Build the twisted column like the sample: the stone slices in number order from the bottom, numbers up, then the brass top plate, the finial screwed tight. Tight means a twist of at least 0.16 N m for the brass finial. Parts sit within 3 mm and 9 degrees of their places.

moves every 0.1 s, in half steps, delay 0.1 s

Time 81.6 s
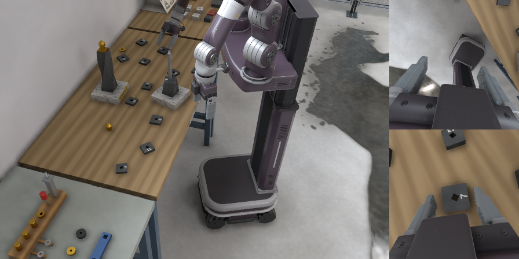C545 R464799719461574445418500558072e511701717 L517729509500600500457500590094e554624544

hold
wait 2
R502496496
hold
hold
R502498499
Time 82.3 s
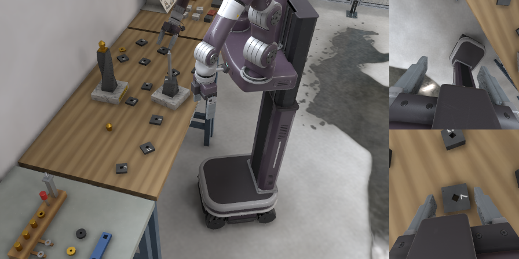C545 R464799719462575446418500558072e511700717 L517729509500600500457500590094e554624544

hold
R498508494
R493524487
R492528486
R494516492
R499504496
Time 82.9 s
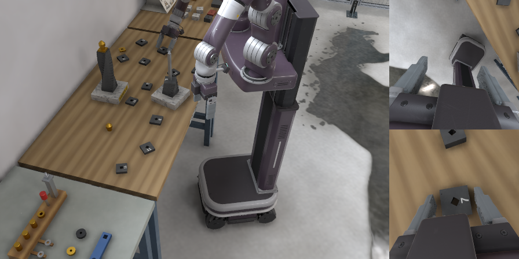C545 R463804716462575445418500558072e510705715 L517729509500600500457500590094e554624544

R500500497
hold
hold
R502496499501500502473
hold
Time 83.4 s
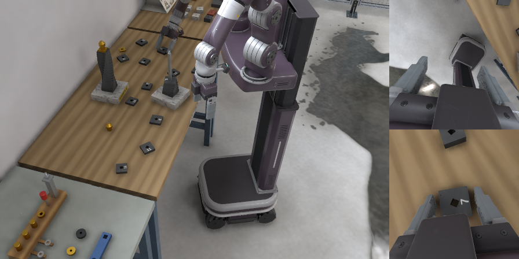C545 R462804716461575446418500558060e510705715 L517729509500600500457500590094e554624544

hold
R502498499
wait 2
R503478498
R504454492500498500500
R505432466499490498500
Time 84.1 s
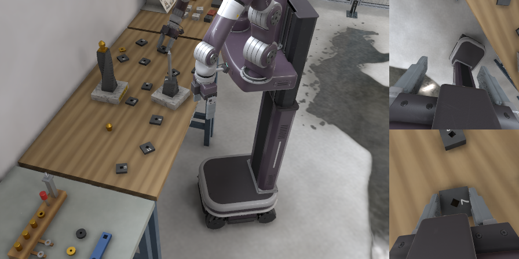C545 R463800716461575446418499558054e509700715 L517729509500600500457500590094e554624544

R509418434497482500500
R510416411497474500500
R512420400497470500500
R514422396498468501500
R515422398498468501500
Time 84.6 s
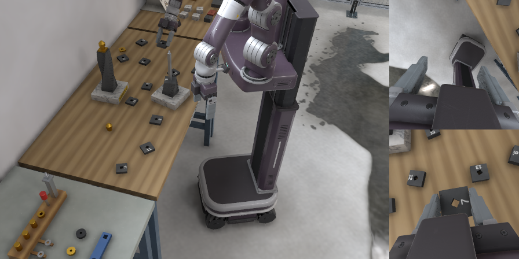C545 R465779693474575439407499538054e505675705 L517729509500600500457500590094e554624544

R515422398499470498500
R516422399499474498500
R519420400497476500500
R519420400497478500500
R518420403497480500500
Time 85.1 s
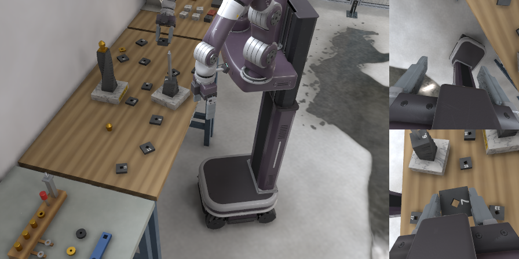C545 R469756663491575435401500514054e504654686 L517729509500600500457500590094e554624544

R518418403497482500500
R521418403497486500500
R522420405497488500500
R522420405497488500500
R522424405497490500500
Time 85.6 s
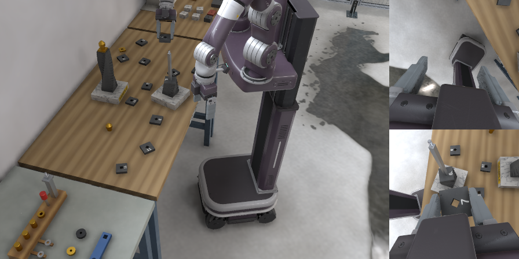C545 R474736640498575434400500502054e514636666 L517729509500600500457500590094e554624544

R522442405497492500500
R522466405497492500500
R519496417497494500500
R515516435497496500500
R510518456
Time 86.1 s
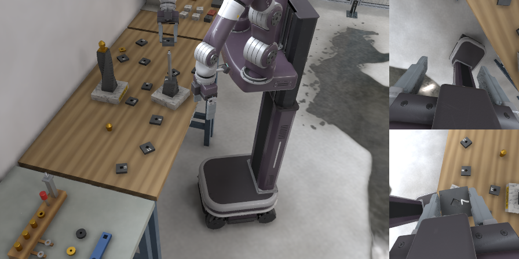C545 R479731616503575434400500496054e519632654 L517729508500600500457500590094e554624544

R507512473
R506504488
R503500498
hold
hold
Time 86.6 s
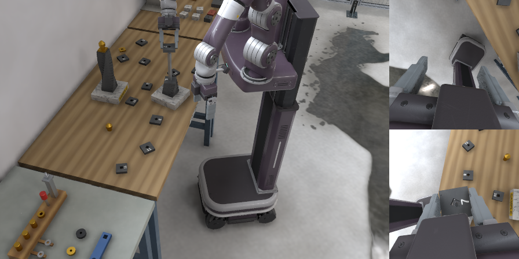C545 R480733612503574433400500496054e518633652 L517729509500600500457500590094e554624544

hold
hold
hold
R502498503
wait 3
R503506500
R503516500500498500500
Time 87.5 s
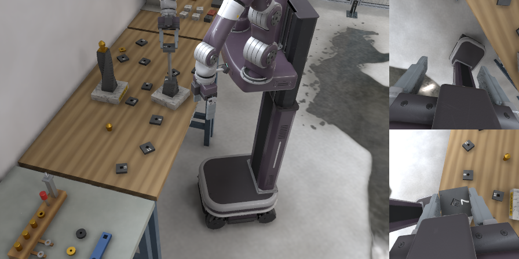C545 R480733613503574433400500496054e517633652 L517729509500600500457500590094e554624544

R501520502
R501520502
R502524503
R502530503
R503556500
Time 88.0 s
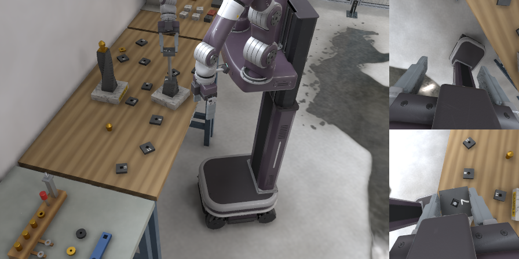C545 R480740613503574433400500495054e512637652 L517729509500600500457500590094e554624544

R503582500
R501600502e446576500 Le500502500
R501606502
R503596500
R503580500
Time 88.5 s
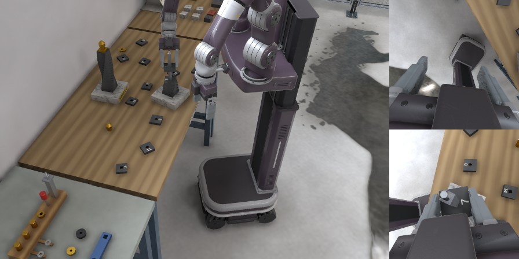C545 R480765613504574433400501495054e497658652 L517729509500600500457500590094e554624544

R503556500
R503532500501500502516
R503512500
hold
R501498502
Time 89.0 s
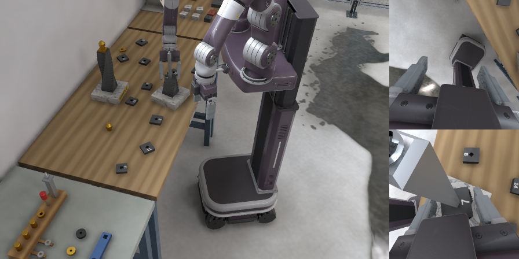C545 R480776613503574433400500495070e494665652 L517729509500600500457500590094e554624544

hold
hold
R501486519
R499468533500504500504
R496440528500516500500
R491416511498532501500
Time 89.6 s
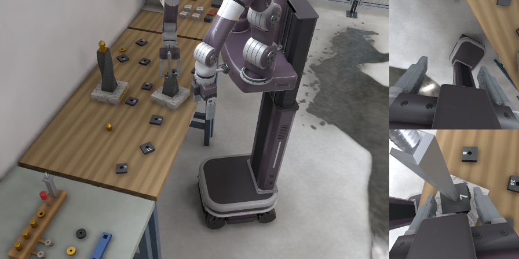C545 R479771617501574433400500498074e497658656 L517730509500600500457500590094e554624544

R487406482498544501500
R484406455500552500500
R485410442499556498500
R486416443499554498500
R486428451498550501503
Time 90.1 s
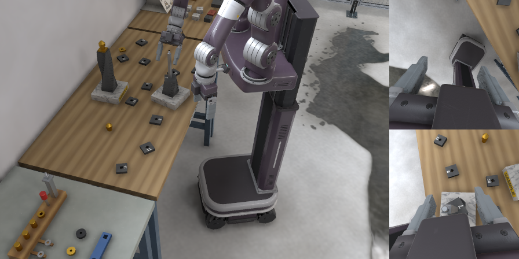C545 R475746608471575440410500544074e520637646 L517730508500600500457500590094e554624544

R488444457498546501500
R491462464497540500496
R493476470497534500500e535496484
R494488477498526501500e517498483
R496496481500520500500e507502483
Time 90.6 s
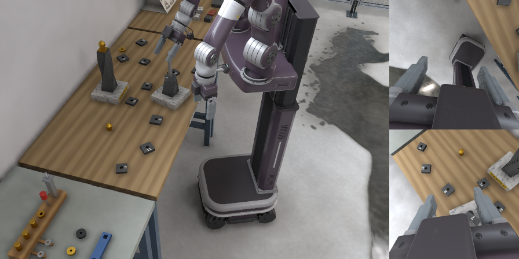C545 R472735597450574456434500575071e534633640 L517729509500600500457500590094e554624544

R497500485500518500500
R498502487498516501500
R499506488498514501500
R499512488500516500500
R497520485499522498500
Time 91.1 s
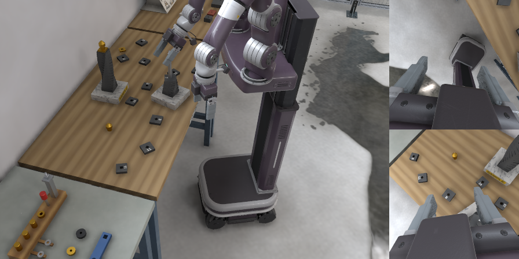C545 R471737592442574465448500585071e534635635 L517729509500600500457500590094e554624544

R495532479499526498500
R494558472500534500500
R495586469498540501500
R498606470498538501500
R500614473500534500500
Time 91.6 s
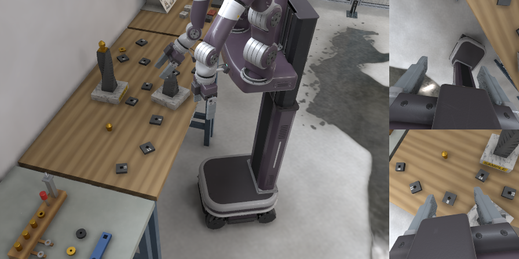C545 R469753585435574483475500597071e524649613 L517729508500600500457500590094e554624544

R501616477500534500500
R499614478498532501500
R499612478498530501500
R496604478498528501500
R492584479498524501500
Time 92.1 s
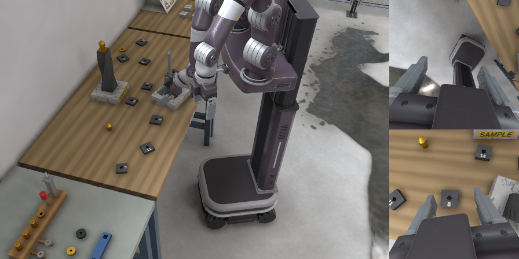C545 R469785578433574505506498600071e519679593 L517730508500600500457500590094e554624544

R489564481497518500500
R487542485496512501500
R487524489496506501500
R492510496497502500500
hold
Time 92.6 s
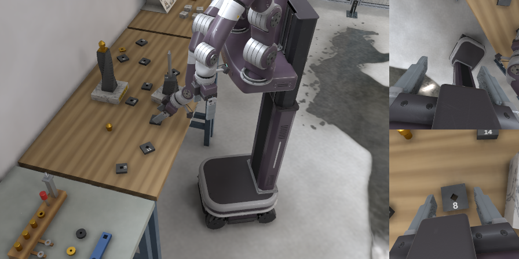C545 R465799574434574514520500598071e517692589 L517730508500600500457500590094e554624544

hold
hold
R492514503
R484530505500502500500
R486524505
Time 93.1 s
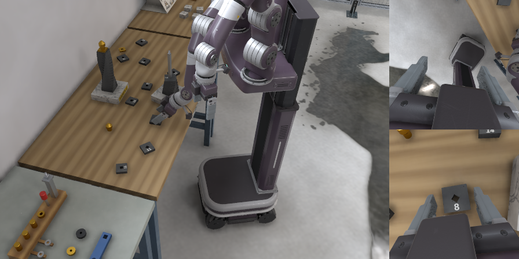C545 R464802574435574514520500598071e516696589 L517729508500600500457500590094e554624544

R494510505
hold
hold
hold
R501498502498500501473
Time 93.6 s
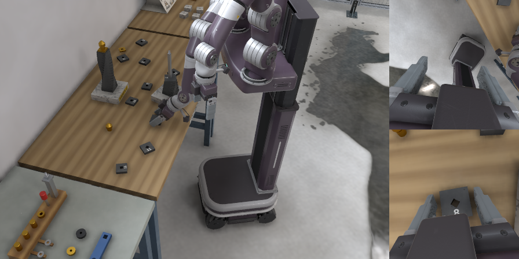C545 R462804574435574514520500598071e515697589 L517729508500600500457500590094e554624544

hold
hold
hold
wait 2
R502476503
R502450506500498500500
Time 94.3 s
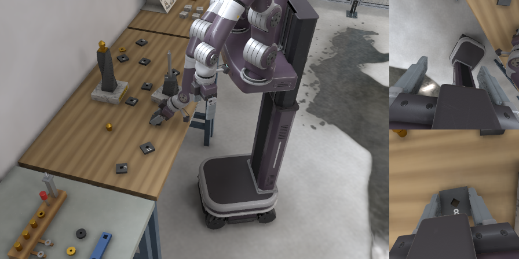C545 R462804574434574514520500598052e516695589 L517730508500600500457500590094e554624544

R502420520500496500500
R501396536501492502500
R501384546503490500500
R503382552503490500500
R506382553501488502500
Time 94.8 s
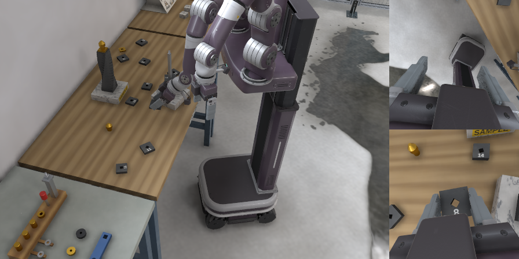C545 R463775583433574507511500599052e517667599 L517730508500600501457499590094e554624544

R508382551500488500500
R512382551502488499500
R516382550503486500500
R520382548501486502500
R525388548500486500500
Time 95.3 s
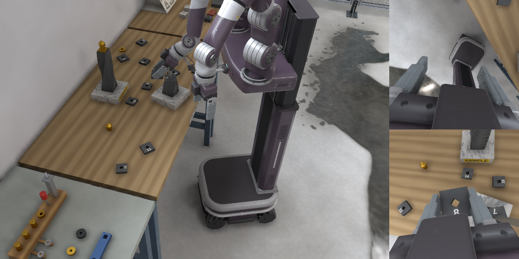C545 R466746595433574498498500600052e528639622 L517730508500600501457499590094e554625544

R532408558502486499500
R536438567503488500500
R534480564501492502500
R530514555500496500500e516496528
R522520541e501500509
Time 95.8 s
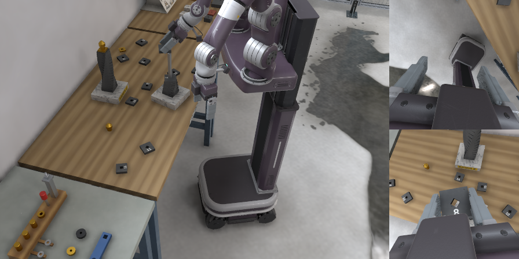C545 R474730610433574491487500599052e541628640 L517729509500600500457500590094e554624544

R513514525e498500504
R507506513
hold
R502498503
R502498503500498500500
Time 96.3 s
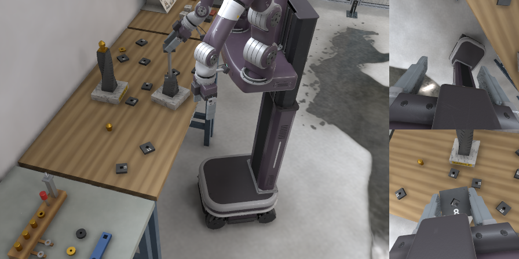C545 R477733615434574491487500599052e540628640 L517729508500600500457500590094e554624544

R501498502
hold
R501500502
R501508502
R500514503
